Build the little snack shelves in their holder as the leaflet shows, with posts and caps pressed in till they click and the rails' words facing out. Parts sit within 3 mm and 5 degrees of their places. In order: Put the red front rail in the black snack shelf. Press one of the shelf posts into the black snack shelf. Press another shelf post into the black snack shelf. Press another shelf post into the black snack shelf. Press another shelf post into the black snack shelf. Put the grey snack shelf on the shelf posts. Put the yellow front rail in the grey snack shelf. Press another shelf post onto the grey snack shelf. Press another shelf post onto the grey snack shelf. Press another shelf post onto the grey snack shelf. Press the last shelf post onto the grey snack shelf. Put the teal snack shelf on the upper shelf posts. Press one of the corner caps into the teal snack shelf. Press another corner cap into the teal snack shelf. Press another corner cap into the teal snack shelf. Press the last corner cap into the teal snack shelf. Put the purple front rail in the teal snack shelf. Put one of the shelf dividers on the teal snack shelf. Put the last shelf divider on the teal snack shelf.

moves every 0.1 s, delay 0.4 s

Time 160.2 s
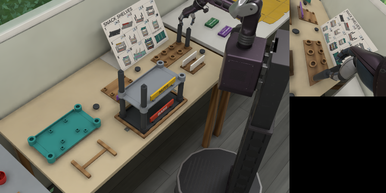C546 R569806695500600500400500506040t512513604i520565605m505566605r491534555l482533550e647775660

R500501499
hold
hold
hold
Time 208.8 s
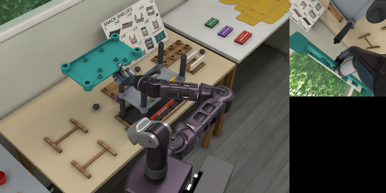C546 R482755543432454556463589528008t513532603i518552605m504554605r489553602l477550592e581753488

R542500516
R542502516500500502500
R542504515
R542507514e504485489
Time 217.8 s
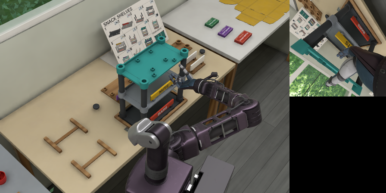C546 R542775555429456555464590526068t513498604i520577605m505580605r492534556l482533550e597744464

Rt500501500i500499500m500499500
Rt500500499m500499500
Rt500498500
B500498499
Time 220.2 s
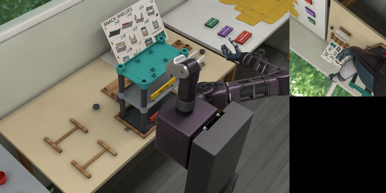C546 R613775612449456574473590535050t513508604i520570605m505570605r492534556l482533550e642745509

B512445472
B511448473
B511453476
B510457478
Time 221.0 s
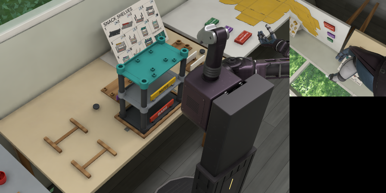C546 R663775638461456581479590539050t513508604i520570605m505570605r492534556l482533550e675745532

B504485492
B502491495
hold
hold
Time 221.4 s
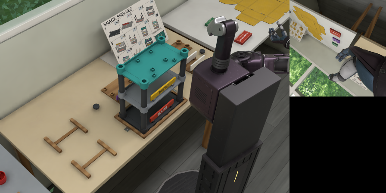C546 R676775643465456582481590540050t513508604i520570605m505570605r492534556l482533550e684745537

hold
hold
hold
hold
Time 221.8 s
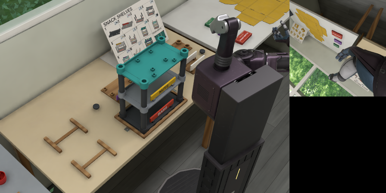C546 R679775644465456583481590540050t513508604i520570605m505570605r492534556l482533550e686745538

R496501504499500502500
R491504510497501507500
R485509519494501512500
R478515528491502518500
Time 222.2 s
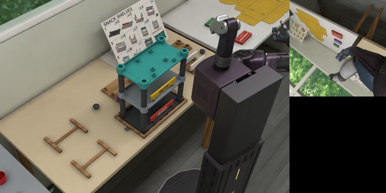C546 R679775644465456583481590540050t513508604i520570605m505570605r492534556l482533550e686745538

R469520535487502523500
R459525540483503528500
R447530543478503532500
R436535542474503534500
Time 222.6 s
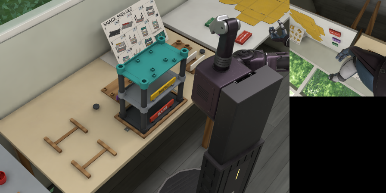C546 R675778651473457586468588534050t513508604i520570605m505570605r492534556l482533550e687747544

R424539539469503535500
R412541532465503535500
R401543522460503533500
R393542509457503530500
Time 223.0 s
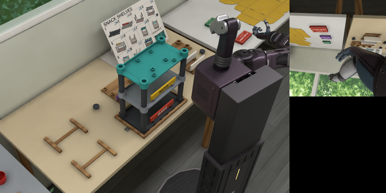C546 R657790668491475596435574513050t513508604i520570605m505570605r492534556l482533550e685752563

R387541495455503526500
R386537480453503522500
R391531466453502516500e447502550
R396525454454502511500e442499545
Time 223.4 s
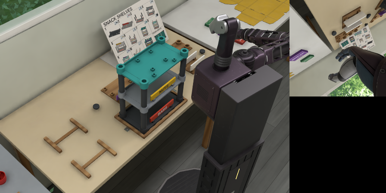C546 R621808678497524597408538488050t513508604i520570605m505570605r492534556l482533550e673756589

R407517448457502506500e443495537
R419513442460502502500e445499529
R432508441464502498500e450496522
R445505444469502496500e456496516
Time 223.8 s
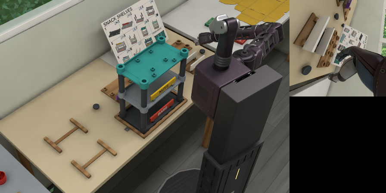C546 R578823667488575565402503479050t513508604i520570605m505570605r492534556l482533550e652757609

R457502451475501495500e460499512
R468500460480501495500e468499508
R478499470486500495500
R487499480492500497500
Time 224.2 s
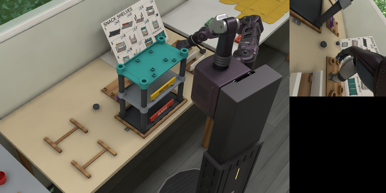C546 R550828643491597522402494483050t513508604i520570605m505570605r492534556l482533550e631756619

R495499490496500499500
hold
hold
hold
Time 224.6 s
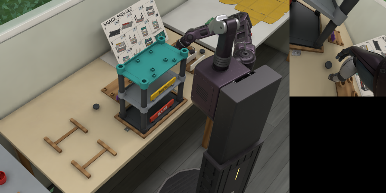C546 R540828630497600501401498485050t513508604i520570605m505570605r492534556l482533550e621755621

hold
hold
hold
R500499498
R501499498
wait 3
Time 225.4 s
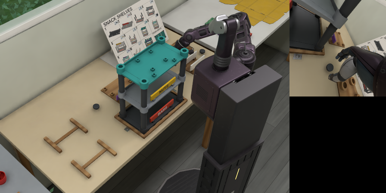C546 R540828630497600499401497485050t513508604i520570605m505570605r492534556l482533550e621755621

R494502500
R488506502
R482514504
R482519505
R486518503501500500500
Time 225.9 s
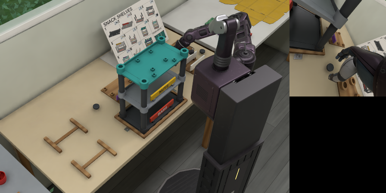C546 R540829630497600499401497485050t513508604i520570605m505570605r492534556l482533550e621755621

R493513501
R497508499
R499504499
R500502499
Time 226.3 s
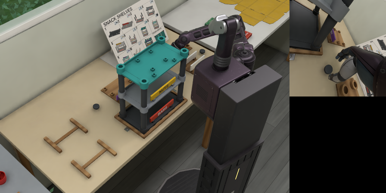C546 R534835632498600499401497485050t513508604i520570605m505570605r492534556l482533550e614761622

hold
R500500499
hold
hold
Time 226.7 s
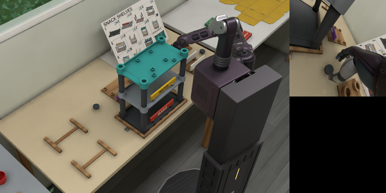C546 R533837632497600500401497485050t513508604i520570605m505570605r492534556l482533550e613763622

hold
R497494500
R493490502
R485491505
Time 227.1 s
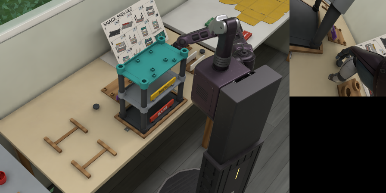C546 R533838632497600500401497485050t513508604i520570605m505570605r492534556l482533550e613763622

R480496507e480501500
R482502505
R489506503
R497507500
R500504500500501500500
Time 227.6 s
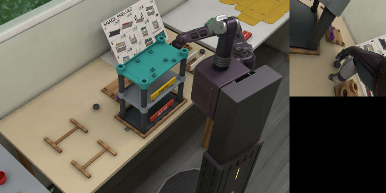C546 R529835633497600500401497485050t513508604i520570605m505570605r492534556l482533550e608762622

hold
R499501499
hold
hold
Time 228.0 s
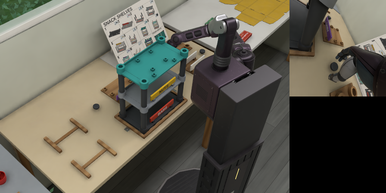C546 R525837635497600500401497485050t513508604i520570605m505570605r492534556l482533550e605764621

hold
R497494500
R493490502
R486491504
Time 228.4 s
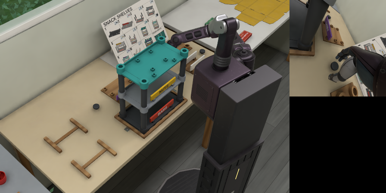C546 R525838635498600499401498486050t513508604i520570605m505570605r492534556l482533550e605764621

R482496506
R485502505
R492506502
R498506500
R500504499
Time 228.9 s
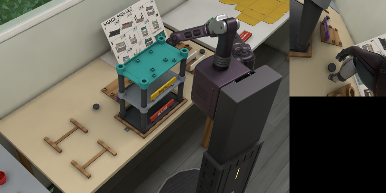C546 R522835637497600499401497486050t513508604i520570605m505570605r492534556l482533550e601764621

hold
hold
R500500499
R500500499
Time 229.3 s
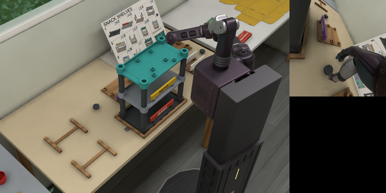C546 R519837638498600499401498486050t513508604i520570605m505570605r492534556l482533550e598767620

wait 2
R500503499
R500508499500501500500
R500515499
R500519499
R499518499
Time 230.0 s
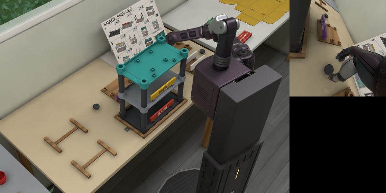C546 R519838638498600500401497486050t513508604i520570605m505570605r492534556l482533550e598767620

R500513499
R500506499
R500502498501500501500
hold
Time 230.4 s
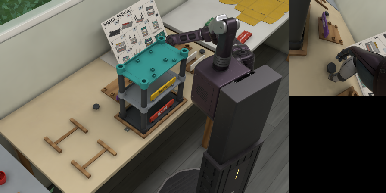C546 R519844638498600499401498487050t513508604i520570605m505570605r492534556l482533550e597772619

Rt500506500i500494500m500494500
Rt500512500i500488500m500488500
Rt500512500i500488500m500488500
Rt500511500i500488500m500488500
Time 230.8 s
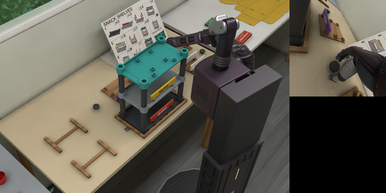C546 R519846638497600500401497487050t513508604i520570605m505570605r492534556l482533550e597774619

Rt500505500i500495500m500495500
Rt500503499i500499499m500499499
Rt501510498i499498499m500497498r500500498l500500499
Rt502516496i499495498m500494497l500500498
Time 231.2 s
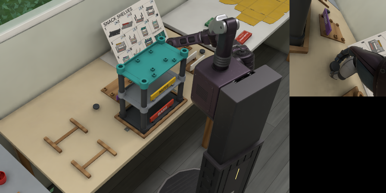C546 R519846638497600500401497487029t513518605i520560605m505559606r492534556l482533550e597774619

R500499499i499493498r500500497
R500497499t501516496i499491498m500491497l501500498
R500494499r500500498l501500498
R499493499r500500498
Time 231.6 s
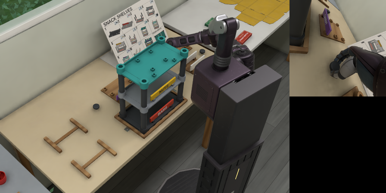C546 R519846638497600500401497487027t513519605i520559605m505558605r492534555l482533549e597774619

R499493499r500500498l500500498
hold
Rr500500498l500500498
R500499499
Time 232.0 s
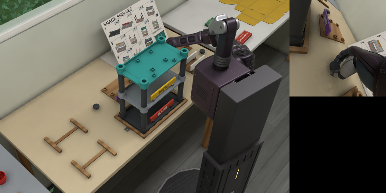C546 R519845638497600500401497487026t513519605i520558605m506558605r492534552l483533547e597773619

hold
Rr499501498l500501499
R500496498e498494502
R500489498
R500478498
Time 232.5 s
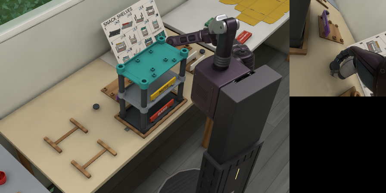C546 R519844638497600500401497487026t513519605i520558605m506558605r492534549l482533544e597772619

R500466499
R500455498
R500447497
R500443495e510462504
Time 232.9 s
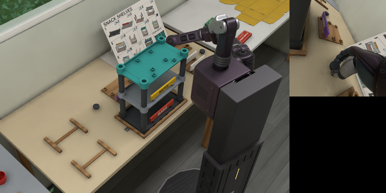C546 R519840638497600500401497487026t513519605i520558605m506558605r491534548l482534544e598768620

R500441494e508463502
R500442492e508464500
R501443490e510467498
R501442488e508468497
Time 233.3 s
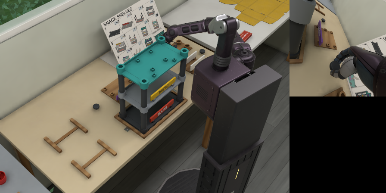C546 R519821637497600500401497487026t513519605i520558605m506558605r491534548l482534543e602756622

R502443485499499499500e508468495
R502443483
R503445480
R504447476
